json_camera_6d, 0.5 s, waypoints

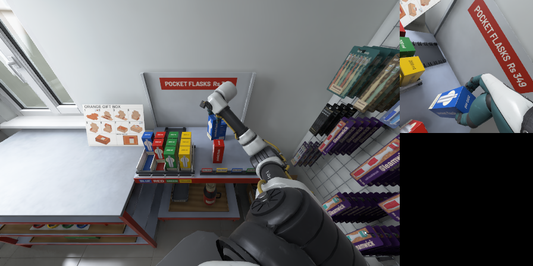R 84 -86 755, 16 70 69, -40 -59 70, 51, tips 15 12 125, 23 78 125, 7 78 125, -10 42 56, -22 41 51. Base. Head -40 40. Camera 674, 0 -76 -65
{"arm": {"position": [0.084, -0.086, 0.755], "rotation": [-0.900, 0.395, -0.187, -0.405, -0.594, 0.695], "gripper": 0.051, "thumb": [0.015, 0.012, 0.125], "index": [0.023, 0.078, 0.125], "middle": [0.007, 0.078, 0.125], "ring": [-0.010, 0.042, 0.056], "little": [-0.022, 0.041, 0.051]}, "base": [0.000, 0.000, 0.000], "head": [-0.697, 0.701]}

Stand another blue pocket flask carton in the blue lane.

{"arm": {"position": [-0.068, -0.138, 0.678], "rotation": [-0.572, 0.653, -0.497, -0.813, -0.371, 0.449], "gripper": 0.036, "thumb": [0.016, 0.024, 0.123], "index": [0.023, 0.071, 0.125], "middle": [0.006, 0.072, 0.124], "ring": [-0.010, 0.042, 0.056], "little": [-0.021, 0.041, 0.052]}, "base": [0.000, 0.000, 0.000], "head": [-0.695, 0.701]}
